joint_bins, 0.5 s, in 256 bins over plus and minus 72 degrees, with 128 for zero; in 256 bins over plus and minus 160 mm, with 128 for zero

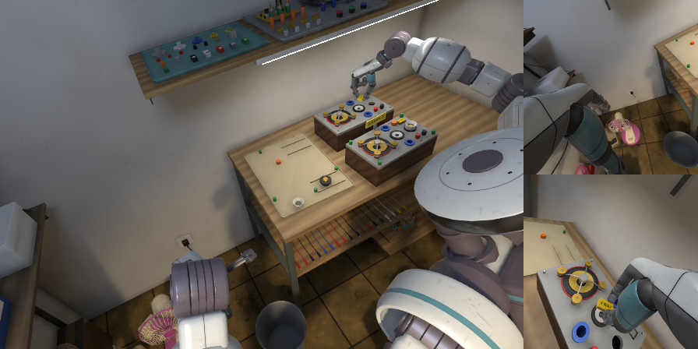R joints 140 77 -89 85 96 -68 -5, 770 -593 199, -2 2 -100, 97 23 -1, 5, tips 22 41 152, 24 77 154, 9 56 78. L joints 38 82 41 129 88 -99 33, 513 456 293, 0 0 -100, -100 0 0, 119, tips 21 14 152, 30 -130 154, 6 -130 154. Torso joints 272. Base. Camera 130 503 944, 59 -42 -69, -69 -71 -16

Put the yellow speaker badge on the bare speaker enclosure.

126 126 125 118 109 132 157 0 128 128 128 128 128 128 128 128 128 128 128 128 128 128 128 128 255 128 128 128 128 128 128 128 128 128 127 128 128 128
